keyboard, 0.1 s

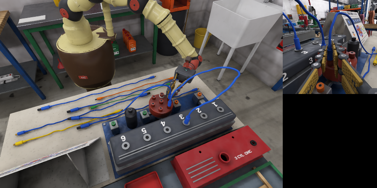R 126 511 443, -56 1 -83, -83 0 56, 12. Base. Camera 659, -2 76 65, 100 2 0

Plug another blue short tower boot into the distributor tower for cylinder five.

> z14
